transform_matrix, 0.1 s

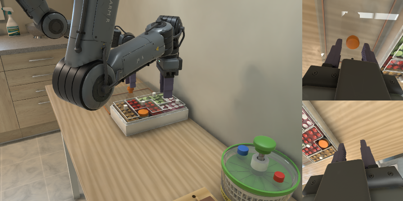R 284 -217 225, 0 1 -100, -71 -70 0, 36. L 528 119 94, 0 0 -100, -50 -86 1, 48. Base. Camera -393 -587 575, 76 48 -45, 54 -84 0
right matrix: 0.699 -0.715 -0.001 0.284 -0.715 -0.699 0.008 -0.217 -0.006 -0.004 -1.000 0.225; gripper: 0.036
left matrix: 0.863 -0.505 -0.005 0.528 -0.505 -0.863 -0.005 0.119 -0.002 0.006 -1.000 0.094; gripper: 0.048
base: 0.000 0.000 0.000

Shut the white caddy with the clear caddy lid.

right matrix: 0.699 -0.715 -0.003 0.280 -0.715 -0.699 0.004 -0.220 -0.005 -0.001 -1.000 0.222
left matrix: 0.865 -0.502 -0.002 0.528 -0.502 -0.865 -0.005 0.120 0.001 0.005 -1.000 0.094
